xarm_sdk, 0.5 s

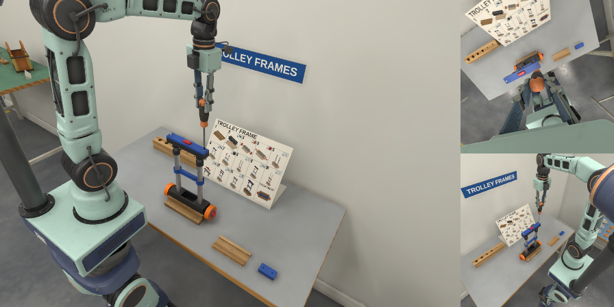R 407 -80 547, 0 0 -100, -21 -98 0, 31. Base. Camera -261 -598 974, 69 41 -60, 55 -83 6
arm.set_servo_cartesian([407.2, -80.4, 547.5, 179.9, -0.1, -12.3])
arm.set_gripper_position(189)
base.move(0.0, 0.0, 0.0)

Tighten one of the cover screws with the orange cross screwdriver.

arm.set_servo_cartesian([410.0, -80.2, 546.4, 180.1, 0.1, -78.7])
arm.set_gripper_position(131)
base.move(0.0, 0.2, 0.0)
